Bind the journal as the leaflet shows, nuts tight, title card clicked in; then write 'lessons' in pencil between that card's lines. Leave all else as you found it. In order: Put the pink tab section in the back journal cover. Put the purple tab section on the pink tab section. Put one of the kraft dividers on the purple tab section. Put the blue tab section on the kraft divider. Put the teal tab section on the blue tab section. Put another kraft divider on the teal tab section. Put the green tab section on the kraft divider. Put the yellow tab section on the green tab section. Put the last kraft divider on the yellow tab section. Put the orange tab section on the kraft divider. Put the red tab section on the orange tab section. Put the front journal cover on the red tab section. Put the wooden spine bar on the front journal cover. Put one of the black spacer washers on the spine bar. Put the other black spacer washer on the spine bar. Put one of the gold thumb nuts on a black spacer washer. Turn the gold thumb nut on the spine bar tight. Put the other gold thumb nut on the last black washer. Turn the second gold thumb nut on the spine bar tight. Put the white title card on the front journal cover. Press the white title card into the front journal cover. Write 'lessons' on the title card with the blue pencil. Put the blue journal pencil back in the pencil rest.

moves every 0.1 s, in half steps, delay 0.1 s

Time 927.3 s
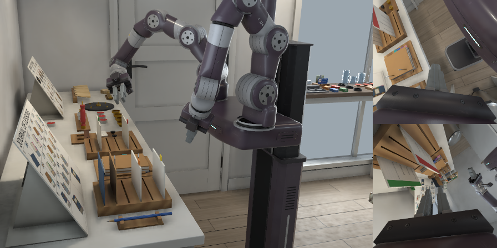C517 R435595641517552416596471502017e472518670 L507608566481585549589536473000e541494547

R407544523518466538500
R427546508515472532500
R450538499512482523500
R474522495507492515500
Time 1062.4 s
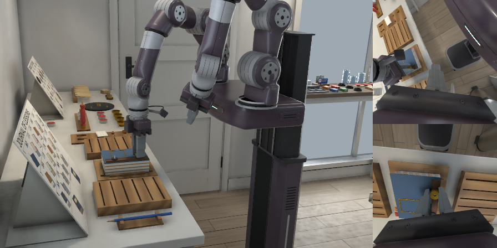C517 R464625569500600500545501411021e488507597 L507591565481585549589536473000e540477547

R500498502498608500500
R500498502498608500500
R500498502498608500500
R500498502498608500500
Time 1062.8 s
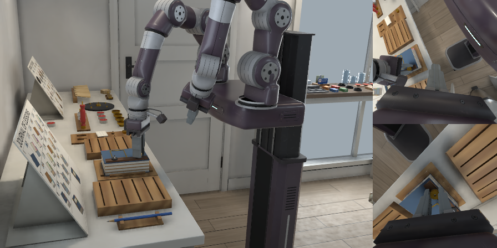C517 R464625569500600501466501406021e488507597 L507591565481585549589536473000e540477547

R500498502498608500500
R500498504498610500500
R500498504498610500500
R500498504500610500500
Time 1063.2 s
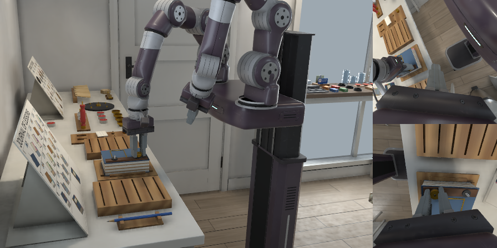C517 R464625569500600500409500459021e488507597 L507591565481585549589536473000e540477547

R502498504500608500500
R502498504500592500500
R502498504500552500500
hold
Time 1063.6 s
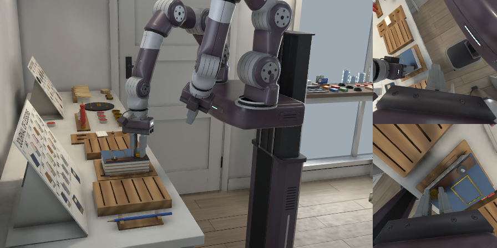C517 R464625569500600500406500535021e488507597 L507591565481585549589536473000e540477547

hold
R502498504500500500515
R502498504500500500512
hold
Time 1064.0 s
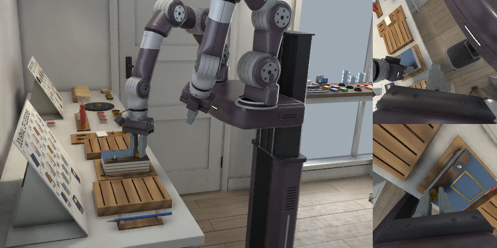C517 R464625569500600500409500541023e488507597 L507591565481585549589536473000e540477547

hold
R502498500500496500500
R502498500500462502500
R500498502500420502500
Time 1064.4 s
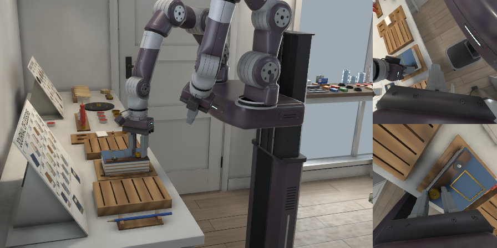C517 R464625569500600500408500540033e488507597 L507591565481585549589536473000e540477547

R502498502500398500500
R502498502500394500500
R502500502500392500500
R502500502500390500500
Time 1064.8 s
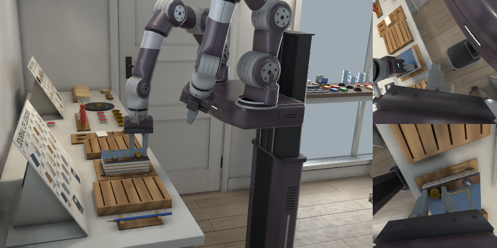C517 R464624569500600500404500473033e488507597 L507591565481585549589536473000e540477547

R502498502500390500500
R500498502500390500500
R500498502500392500500
R502498502500392500500
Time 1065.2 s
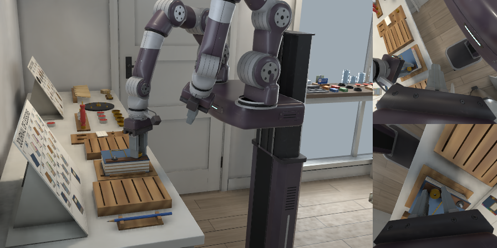C517 R464625569500600500454500411033e488507597 L507591565481585549589536473000e540477547

R502498502500390502500
R502498500500392502500
R502498500502390500500
R502498502502390500500
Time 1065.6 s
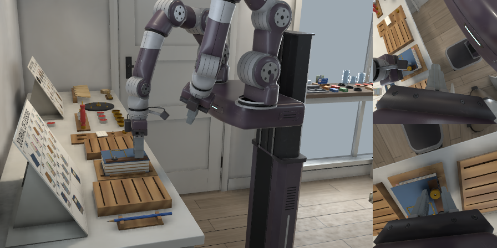C517 R464625569500600500531500405033e488507597 L507591565481585549589536473000e540477547

R502500502500392500500
R502500502500392500500
R502498502500390500500
R502498502500392500500
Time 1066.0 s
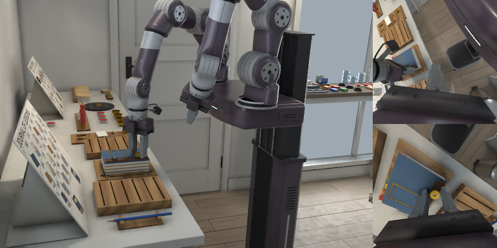C517 R464625569500600500591500458033e488507597 L507591565481585549589536473000e540477547

R500498502500392502500
R500498502500392502500
R502498502500390500500
R502498502500390500500
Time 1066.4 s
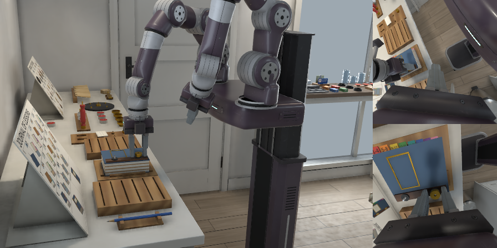C517 R464625569500600500593500537033e488507597 L507591565481585549589536473000e540477547

R502498502500392502500
R502498502500390502500
R502498502500390500500
R500498500500390500500
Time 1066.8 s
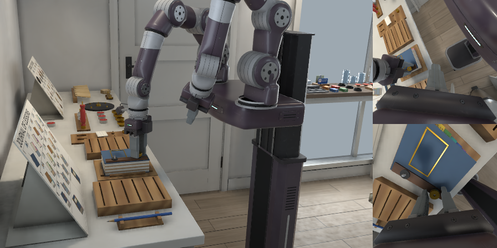C517 R464625570500600500537500593033e488507597 L507591565481585549589536473000e540477547

R500498500500392502500
R502498502500396502500
R502498502500428500500
R502498502500470500500
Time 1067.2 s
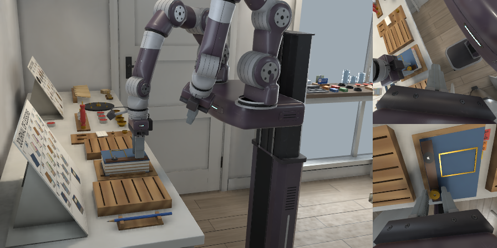C517 R464625569500600500459500591033e488507597 L507591565481585549589536473000e540477547

hold
hold
R502498502500502500475
hold
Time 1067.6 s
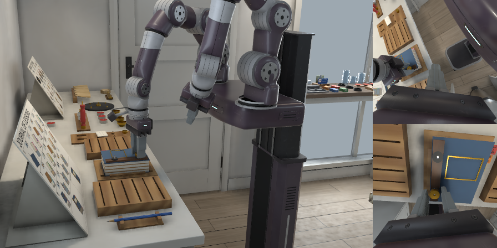C517 R464624569500600500447500585033e488507597 L507591565481585549589536473000e540477547

R500500502500500500500
hold
R500498502500502500500
R500500502500536500500
R500500502500580500500
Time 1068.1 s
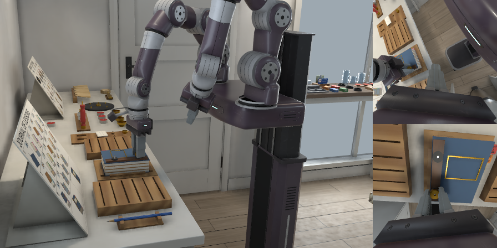C517 R464624569500600500448500585022e488507597 L507591565481585549589536473000e540477547

R500500502498604500500
R500500502498608500500
R500500502500610500500
R500498502500610500500
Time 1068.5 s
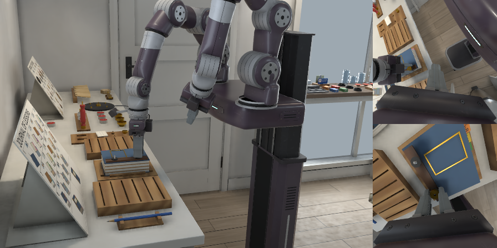C517 R464625569500600500513500599022e488507597 L507591565481585549589536473000e540477547

R500498502498610500500
R500500502498608500500
R500500502498610500500
R500498502500610500500
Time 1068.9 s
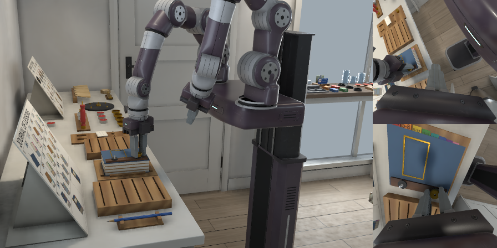C517 R464625569500600500581500559022e488507597 L507591565481585549589536473000e540477547

R502500502500610500500
R502500502500610500500
R502498502498608500500
R502498502498608500500
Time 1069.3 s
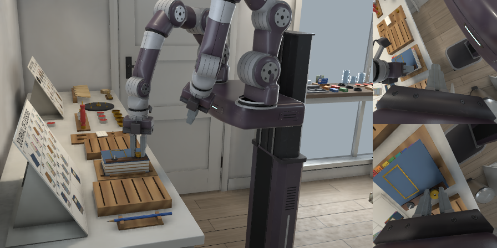C517 R464625569500600500598500481022e488507597 L507591565481585549589536473000e540477547

R502500502500608500500
R502500502500608500500
R502500502498610500500
R502500502498610500500
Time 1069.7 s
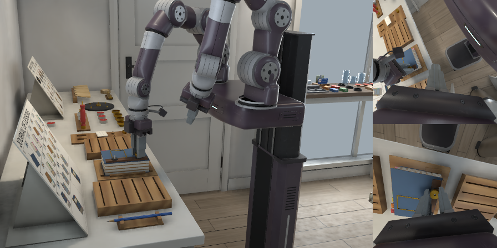C517 R464625569500600500555501416022e488507597 L507591565481585549589536473000e540477547

R502500502498608500500
R502500502498610498500
R502500502498610498500
R502500502498610500500
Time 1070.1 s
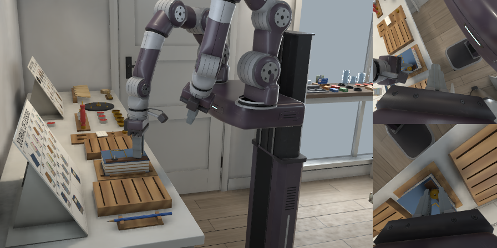C517 R464625569500600500476500403022e488507597 L507591565481585549589536473000e540477547

R502500502500608500500
R502498502500610500500
R502498502500610500500
R502500502500610500500
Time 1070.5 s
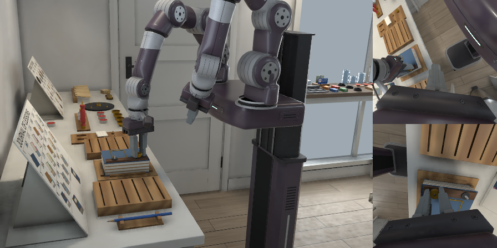C517 R464625569500600500413500450022e488508597 L507591565481585549589536473000e540477547

R502500502500610500500
R502498502498606500500
R502498502500574500500
R500498502500532500500
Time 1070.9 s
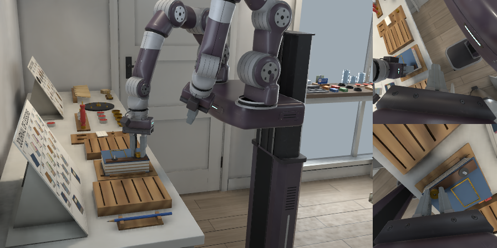C517 R464625569500600500404500528022e488507597 L507591565481585549589536473000e540477547

hold
hold
R502498502500500500514
R502498502500500500511
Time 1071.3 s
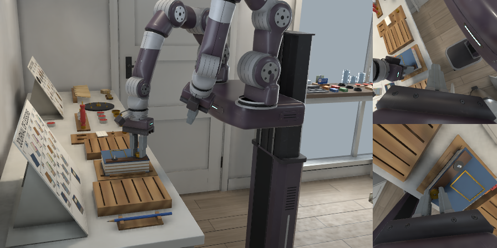C517 R464625569500600500409500541022e488508597 L507591565481585549589536473000e540477547

hold
hold
R500500502500482500500
R500500502500440500500
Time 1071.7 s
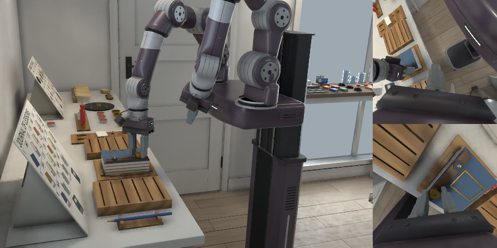C517 R464625569500600500409500541033e488508597 L507591565481585549589536473000e540477547

R502498502500406502500
R502498502500392502500
R502498502500392500500
R502498502500390500500
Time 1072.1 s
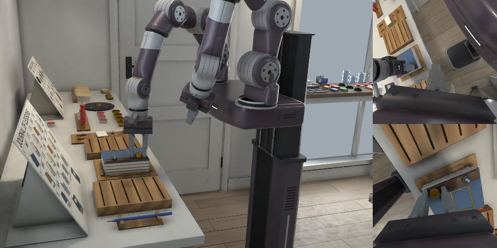C517 R464625569499600500401499484033e488507597 L507591565481585549589536473000e540477547

R502498502500392500500
R502498502500392500500
R500498500500392500500
R502498500500392500500
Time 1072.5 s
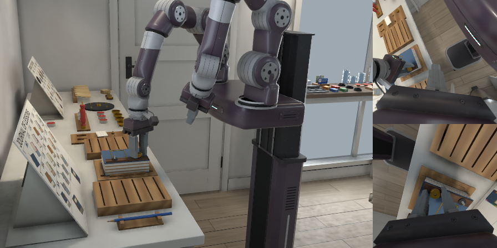C517 R464625569500600500444500417033e488507597 L507591565481585549589536473000e540477547

R502500502500390500500
R502500502500390500500
R502498502502392500500
R502498502502392502500
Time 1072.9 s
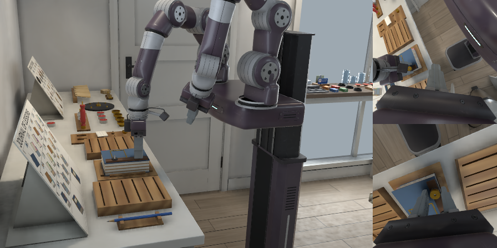C517 R464625569500600500523500403033e488508597 L507591565481585549589536473000e540477547

R500498502500390500500
R502498502500390500500
R502498502500392500500
R502498502500392500500
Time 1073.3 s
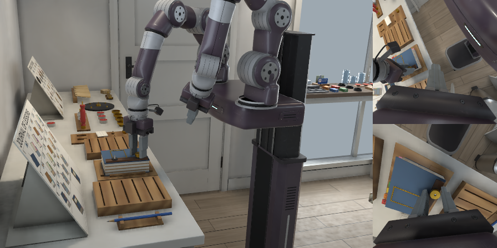C517 R464625569500600500586500449033e488508597 L507591565481585549589536473000e540477547

R500498502500392500500
R500498502500392502500
R502498502500390502500
R502498502500392500500
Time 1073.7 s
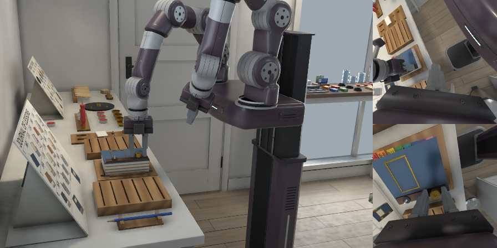C517 R464625569500600500596500527033e488508598 L507591565481585549589536473000e540477547

R502500500500392500500
R502500500500392502500
R502498502500392502500
R502498502500390500500e496494496 Le502500500
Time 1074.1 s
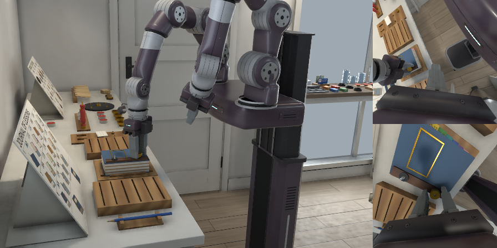C517 R464625569500600500546500589033e488508597 L507591565481585549589536473000e540477547

R502498502500392500500
R500498502500392500500
R500498502500408502500
R502498502500448502500
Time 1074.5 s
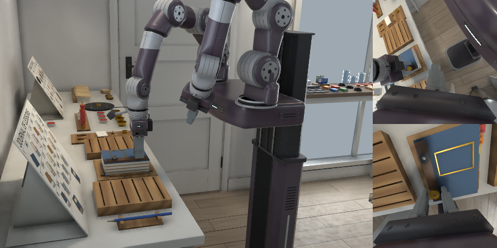C517 R464625569500600500468500595033e488507597 L507591565481585549589536473000e540478547

R502498500500484500500
hold
hold
R502498502498502500475
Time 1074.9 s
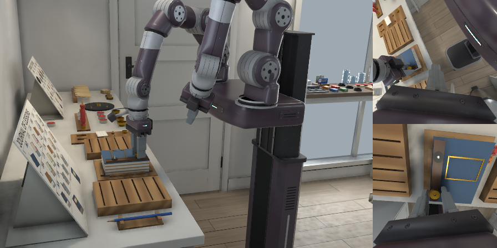C517 R464625569500600501446500584033e488507597 L507591565481585549589536473000e540478547

hold
hold
R502498502500500500500
R502498502500516500500
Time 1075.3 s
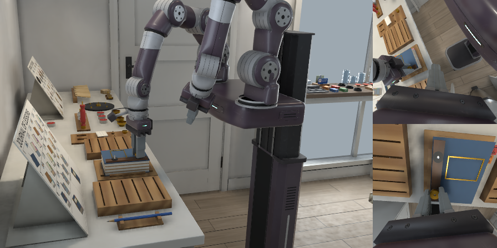C517 R464625569500600500447500585022e488507597 L507591565481585549589536473000e540478547

R502498502500558500500
R502498502500594500500
R502498502500608500500
R502498502500610500500
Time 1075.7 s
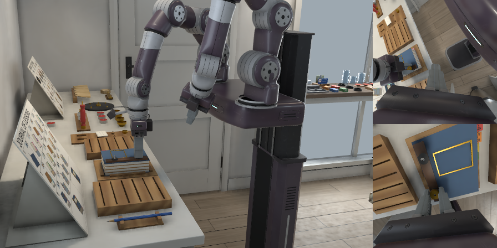C517 R464625569500600500493500600022e488507597 L507591565481585549589536473000e540478547

R502498502500608500500
R502498502500608500500
R502498502498610500500
R502498502498608500500
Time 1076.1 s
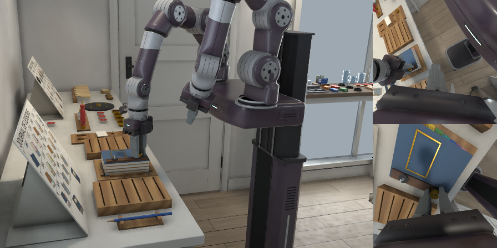C517 R464625569500600500567500574022e488507597 L507591565481585549589536473000e540478547

R502498502498610500500
R502498502500610500500
R502498502500608500500
R502498502498608500500
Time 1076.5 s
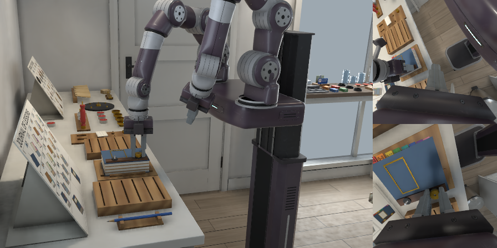C517 R464625569500600500600500502022e488507597 L507591565481585549589536473000e540478547

R500498502498608500500
R500498502498610500500
R500498502500610500500
R500498502500610500500
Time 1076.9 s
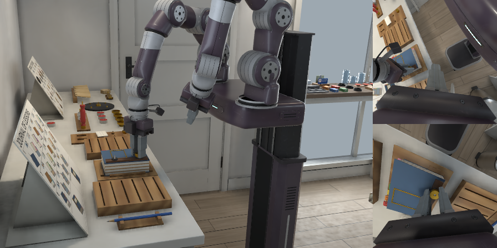C517 R464625569500600500570500429022e488507597 L507591565481585549589536473000e540478547

R500498502498608500500
R502498502498598500500
R502498502498572500500
R502498502498546500500
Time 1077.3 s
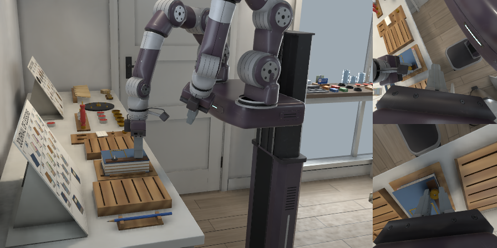C517 R464625569500600501504501400022e488507597 L507591565481585549589536473000e540478547

R502498502498538500500
R502498502498536500500
R500498502498536500500
R500498502498536500500
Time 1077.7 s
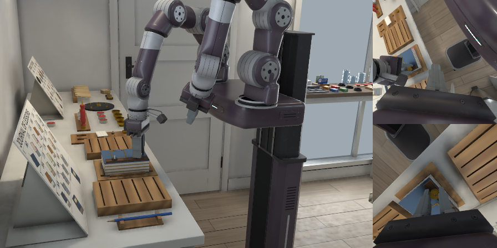C517 R464625569500600501475501403022e488507597 L507591565481585549589536473000e540478547

R500498502498536500500
R502498502498536500500
R502498504500536500500
R502498504500536502500
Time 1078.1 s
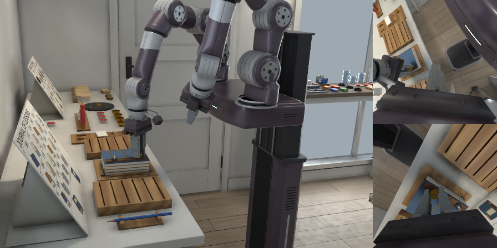C517 R464625569500600500450500413022e488507597 L507591565481585549589536473000e540478547

R502498504500536502500
R502498504500546500500
R502498504498574500500
R502498504498598500500
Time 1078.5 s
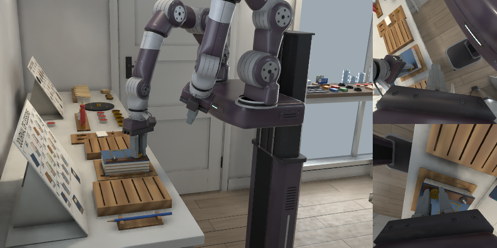C517 R464625569500600500425500434022e488507597 L507591565481585549589536473000e540478547

R500498502500608500500
R500498502500592500500
R502498504500552500500
hold
